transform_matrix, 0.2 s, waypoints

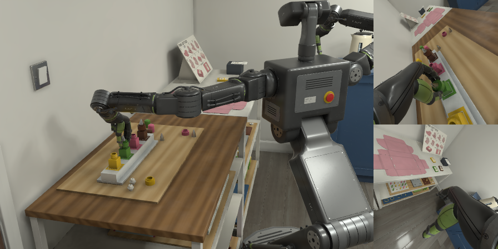R 383 -305 314, 0 0 -100, 100 0 0, 96, tips 15 -12 123, 21 106 124, 4 106 125, -13 107 122, -28 104 102. L 147 705 112, 1 0 -100, -81 59 -1, 27, tips 15 -25 124, 24 -66 126, 6 -67 125, -10 -42 56, -22 -42 51. Base. Camera -1220 925 707, 88 -31 -36, -34 -94 -3
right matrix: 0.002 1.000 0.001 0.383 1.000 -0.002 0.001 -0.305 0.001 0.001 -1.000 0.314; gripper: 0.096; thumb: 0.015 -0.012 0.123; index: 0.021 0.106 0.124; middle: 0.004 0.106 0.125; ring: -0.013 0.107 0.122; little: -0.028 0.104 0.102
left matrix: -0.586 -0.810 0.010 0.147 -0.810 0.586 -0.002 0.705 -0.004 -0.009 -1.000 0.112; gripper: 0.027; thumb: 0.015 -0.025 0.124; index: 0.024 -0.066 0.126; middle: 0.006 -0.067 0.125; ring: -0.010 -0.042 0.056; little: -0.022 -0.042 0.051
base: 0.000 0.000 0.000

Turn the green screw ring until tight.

right matrix: 0.002 1.000 0.000 0.382 1.000 -0.002 0.002 -0.305 0.002 0.000 -1.000 0.314
left matrix: -0.813 -0.582 0.005 0.147 -0.582 0.813 0.002 0.704 -0.005 -0.002 -1.000 0.112; gripper: 0.012; thumb: 0.017 -0.046 0.118; index: 0.022 -0.055 0.122; middle: 0.006 -0.058 0.121; ring: -0.010 -0.042 0.057; little: -0.021 -0.041 0.051
